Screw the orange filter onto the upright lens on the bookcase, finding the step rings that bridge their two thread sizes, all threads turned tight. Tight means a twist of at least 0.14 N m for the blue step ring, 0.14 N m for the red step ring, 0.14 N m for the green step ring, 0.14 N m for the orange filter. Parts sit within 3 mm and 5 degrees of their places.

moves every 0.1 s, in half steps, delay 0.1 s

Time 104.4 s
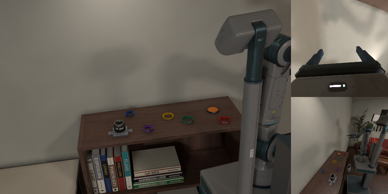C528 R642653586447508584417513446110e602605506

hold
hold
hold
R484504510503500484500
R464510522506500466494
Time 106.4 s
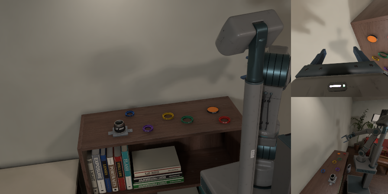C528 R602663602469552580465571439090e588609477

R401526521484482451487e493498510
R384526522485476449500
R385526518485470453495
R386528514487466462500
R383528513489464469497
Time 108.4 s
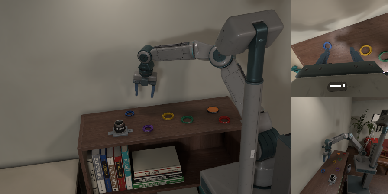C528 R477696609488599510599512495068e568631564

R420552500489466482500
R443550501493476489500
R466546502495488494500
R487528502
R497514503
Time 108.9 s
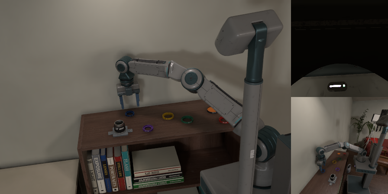C528 R461710609501600500598499518068e539658567

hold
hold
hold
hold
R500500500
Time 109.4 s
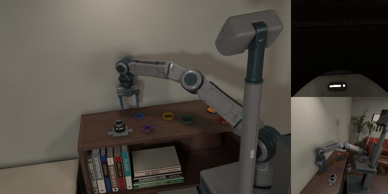C528 R461711609500600500599500517068e538659568

hold
hold
R503498499
R511498491
R520496483500496500500
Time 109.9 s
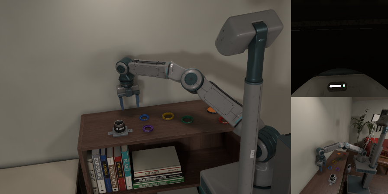C528 R461711609500600500599500517068e538659568

R536498474500480500500e556456514
R545504464500466500500
R545510464500468500500
R537512470498478499500
R521510481498488499500
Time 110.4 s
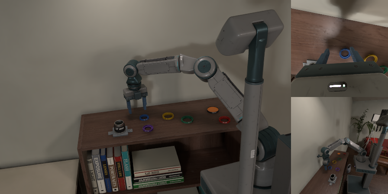C528 R471712601500600501593500537068e552647570

R508508494
hold
R500502500
hold
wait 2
R511504493
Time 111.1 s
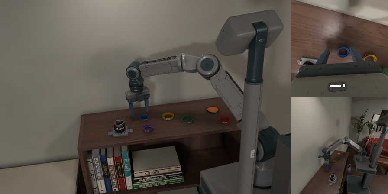C528 R473713599500600500591500540068e556645570

R521510486
R526512485
R521516488500500500494
R511520491
R506518495
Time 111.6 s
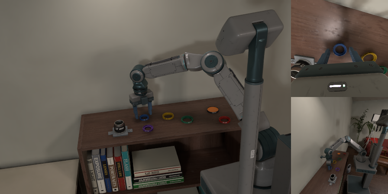C528 R477717596500600500591500541062e560641570

R502512501
R500506500
R500502500
hold
R502500501500500500460
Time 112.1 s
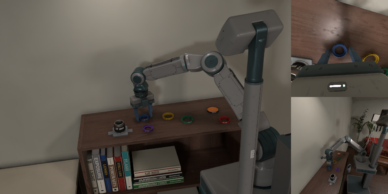C528 R478719596500600500591500541062e560642570

R500500500500500500460
R500500500500500500460
R500500500500500500490
R500500500500500500490
R500500500500500500490
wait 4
R500490500
R500480500500496500500
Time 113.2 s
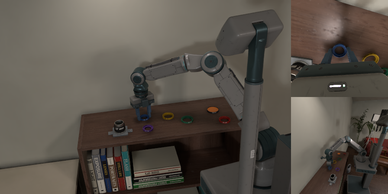C528 R478719596500600500591500541046e560642570

R499466497499470502500
R497454497499442502500e511500506
R492448491498420499500e504506508
R485450487499406497500e494512506
R477456480500402500500
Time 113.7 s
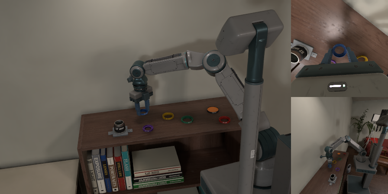C528 R476708595500600500562500578046e561642571

R471462474500400500500
R466468468500400500500
R462472467498400499500
R460478466498400499500e465524497
R460482466500400500500e463526497
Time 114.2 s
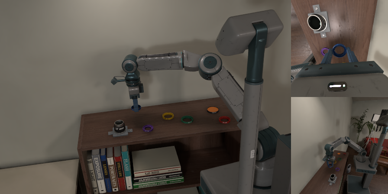C528 R469699588500600500482500598046e555645570

R459484464500402500500e461522490
R460484462498402499500e459520485
R460488462498400499500e457522482
R459492464499400502500e457522482
R459498464499406502500
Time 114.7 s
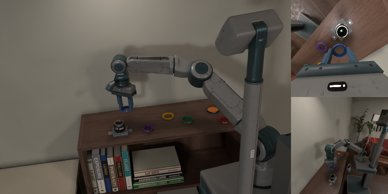C528 R457695577501600500406501534046e542652566

R464504468500418500500
R474512477500442500500
R485518487500468500500
R495516496
R500508500
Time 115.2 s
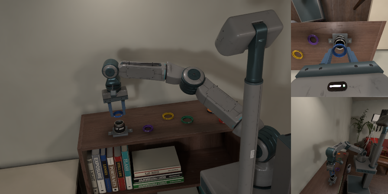C528 R449697570500600500402500480046e536656563

R502502501499500502500
hold
R502500501500500500500
hold
hold
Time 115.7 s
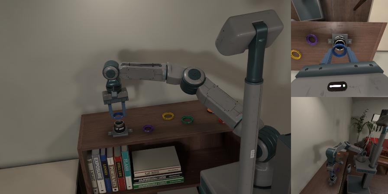C528 R449698570500600500402500479046e536656564

R500498500
hold
hold
hold
R501504498
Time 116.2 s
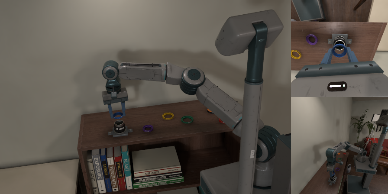C528 R449698570500600500402500479046e536656563

R501508498
R501510498
R501510498
R499508497
R499508497
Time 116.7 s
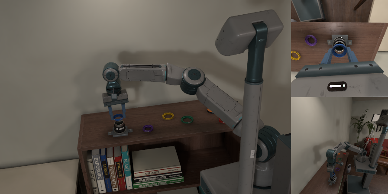C528 R449700570500600500402500479046e536656564

R501508498
R502510501
R500510500
R500508500
R500508500
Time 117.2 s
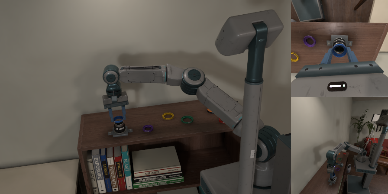C528 R449703569500600500402500479046e537657565

R500508500
R500508500
R502506501
R502504501
R500504500
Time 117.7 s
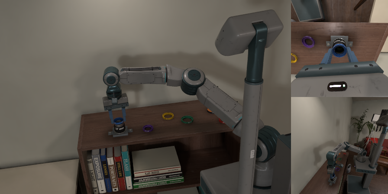C528 R449705569500600500402500479046e537658566

R500504500
R500504500
R500500500
hold
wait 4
R498500499500516500500
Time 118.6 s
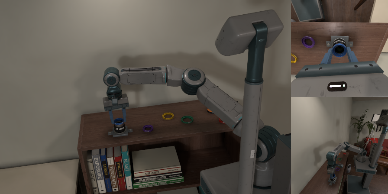C528 R449706569500600500402500479046e537658566

R498502499500536500500
R498502499500564500500
R500502500502590501500
R500502500502602501500e502490494
R500502500500604500500
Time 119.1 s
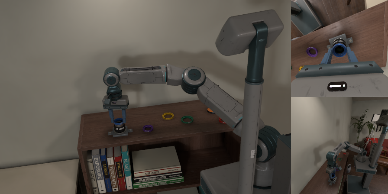C528 R449706569500600500403500525046e537656564

R500502500502604501500
R498500499502602501500
R498500499502602501500e501488492
R498500499502604501500
R500500500502604501500
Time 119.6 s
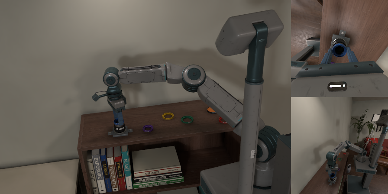C528 R449706569500600499466501594046e537653562

R500500500502604501500
R499500502502602501500e497488489
R499500502504602499500
R499500502504604499500
R499500502503604499500e496490486
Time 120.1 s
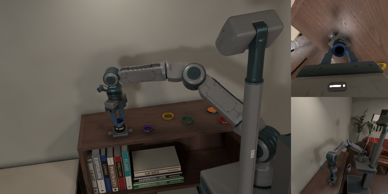C528 R449706569500600499559501581046e537649559

R499500502503602499500
R499500502503602499500
R499500502503604499500
R499500502503604499500e494492486
R500498500503604499500
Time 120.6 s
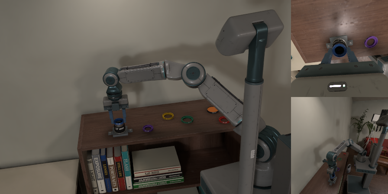C528 R449706569499600500600501496046e537645554

R500498500501600498500
R500498500500588500500
R500498500500570500512
R502498501500542500500
R502498501500512500500
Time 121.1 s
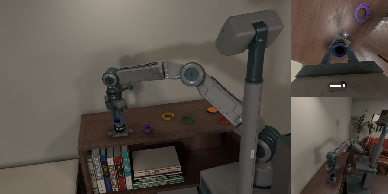C528 R449706569500600500562500422048e535643550

R500500500500462500500e503508511
R500502500500416500500
R501500503498396499500
R500500500498392499500
R500500500500392500500
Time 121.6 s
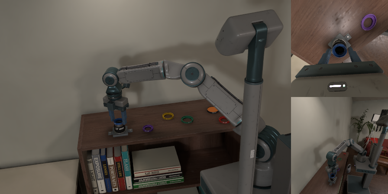C528 R449706569500600500590500456058e536644553

R500500500500394500500e504514520
R502500501498394499500
R501500503498394499500
R501498498498392499500
R501500498498392499500
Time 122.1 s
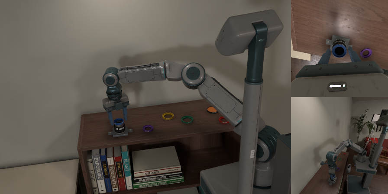C528 R449706570500600500585500553058e537647557

R500502500500394500500e501516517
R500500500500394500500
R500500500498394499500
R500498500498394499500
R500500500500392500500e501514515
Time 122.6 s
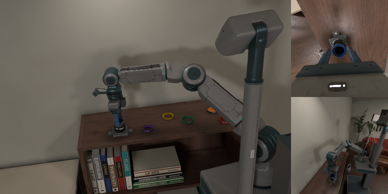C528 R449706569500600500500500600058e537651561

R502500501500392500500
R502500501498394499500
R500500500498394499500
R500500500500394500500e498518512
R500500500500396500500
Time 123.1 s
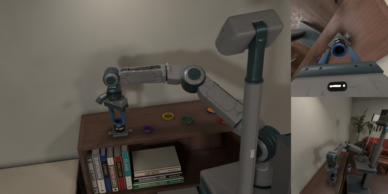C528 R449706569500600500415500553058e537655564

R500500500498410499500
R500498500498430499500
R501500498500460500500
hold
hold
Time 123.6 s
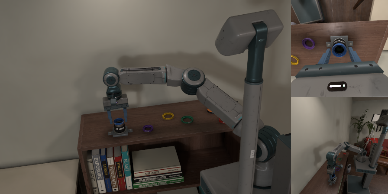C528 R449706569500600500401500483058e537657565

hold
R499498502500504500460
R499498502500514500460
R502500501500550500460
R500500500502586501490e503492497
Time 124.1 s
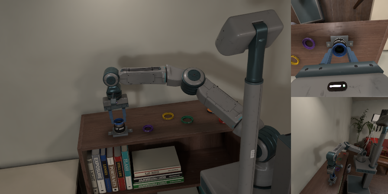C528 R449706570500600500401500487047e537657565

R500500500502604501490
R500500500501606503490
R500500500501606503500
R498500499502608501500e501490490
R498500499502608501500
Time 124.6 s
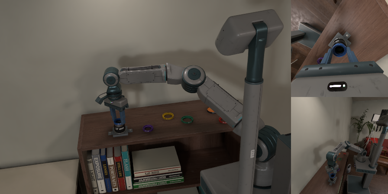C528 R449706569500600499430501571047e537654563

R498500499502606501500
R497500501504606501500
R497500501504608501500e501486490
R499500502504608501500
R499500502504606501500
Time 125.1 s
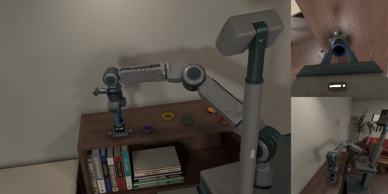C528 R449706569500600499523501597047e537651560

R499500502504606499500
R499500502503608499500e494492486
R499500502503608499500
R499500502503606499500
R499500502503606499500
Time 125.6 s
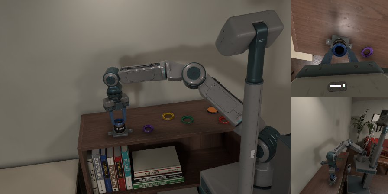C528 R449706569499600499595501532047e537647556

R499500502503608499500e494492486
R501500503501608498500
R501500503501604498500
R501500503501590498500
R501498503501570498511
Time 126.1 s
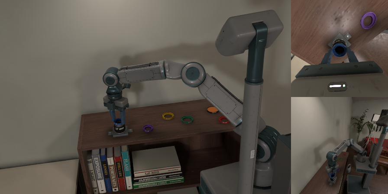C528 R449706569499600500578501437047e536644552

R501498503501542498500
R502500501501512498500
R501500498500460500500
R501500498498414499500e505510518
R502500501498394499500
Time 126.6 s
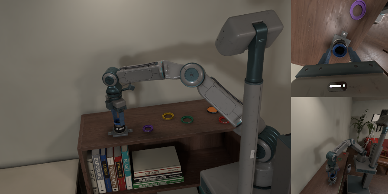C528 R449706569500600500562500422058e536643550

R501500503498392499500
R500500500500392500500
R499500497500392500500e505514518
R501500498498392499500
R501500503498392499500
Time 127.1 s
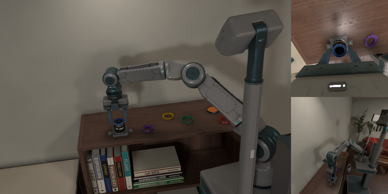C528 R449706569500600500599500511058e537646555

R500498500498392499500
R501500498498392499500
R500502500500392500500e503516518
R500500500500392500500
R502500501498392499500
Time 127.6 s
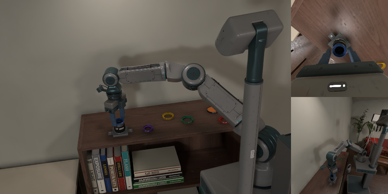C528 R449706569500600500542500591058e537650559

R500500500498392499500
R500500500498392499500e500516515
R500500500500392500500
R500500500500392500500
R502500501498392499500e501516511
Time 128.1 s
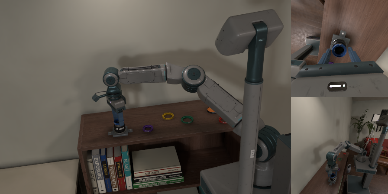C528 R449706569500600500444500583058e537653563

R500500500498392499500
R500500500498394499500
R501498498500410500500e499514508
R500498500500430500460
R499500502500458500460
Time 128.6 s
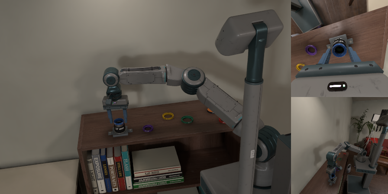C528 R449706569500600500400500501058e537657565

R500500500500488500460
R500500500500538500490
R500500500500584500490
R500500500502604501490e504488495
R500500500502608501500
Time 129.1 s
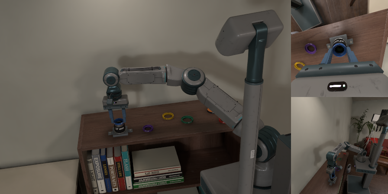C528 R449706570501600500401501513046e537657565

R500500500502608501500
R498500499502608501500
R498500499502608501500e501490490
R498500499502608501500
R497500501504608501500
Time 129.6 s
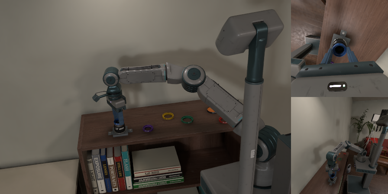C528 R449706569501600499460501591046e537653562

R497500501504608501500
R497500501504606501500e501486490
R499500502504606501500
R499500502504608499500
R499500502503608499500
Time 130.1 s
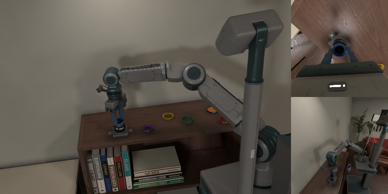C528 R449706569500600499556501583046e537649559

R499500502503608499500e496490486
R499500502503608499500
R499500502503608499500
R499500502503608499500
R501500503503608499500e494494486
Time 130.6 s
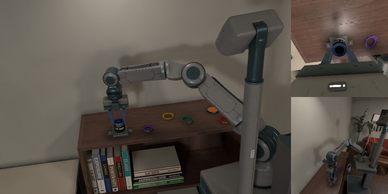C528 R449706569499600499600501495046e537645555

R501500503503604499500
R501500503501590498500
R501500503501570498500
R501500503501540498500
R500500500500516500500
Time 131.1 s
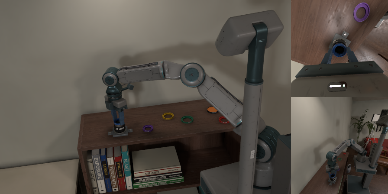C528 R449706569500600500562500421047e536643551

hold
hold
R499498502502504501515
hold
hold
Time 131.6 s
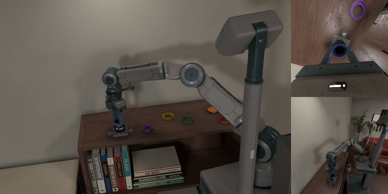C528 R449706569500600500557500418055e535643550

hold
R503490499
R506474500
R525458502501492504503
R555448505507480513500
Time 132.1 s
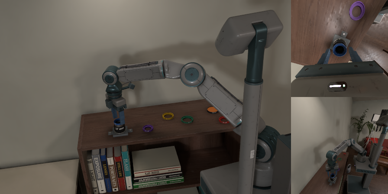C528 R450703570500600500556500417061e536642550

R579454510514470521500e621402494
R589470509522464530500e641400480
R589486509527462534506
R596492509535460534500
R601496511542460532500
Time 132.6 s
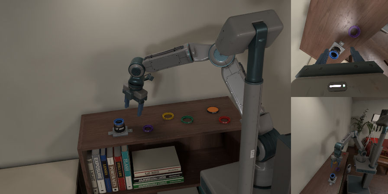C528 R469693572476596513573527437070e567619544

R594500509541466523500
R580502506536472513500
R573504508532474506504
R579504510528476496500e513488393
R586502508526476489500e510496409
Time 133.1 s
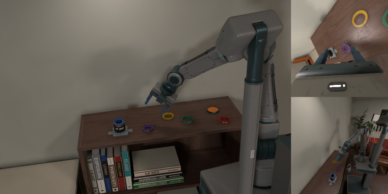C528 R493692575451580534578558478074e589606513

R592502506526472483500
R607506507527470475500
R617510508525468468500
R622514507521466460500
R622518505513466454500
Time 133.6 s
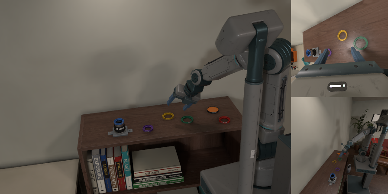C528 R521694578455579542589543513074e595606492

R625520504498464447500
R625522502484462445500
R626526500471458445500
R623532497465458451500
R614538498463458463500
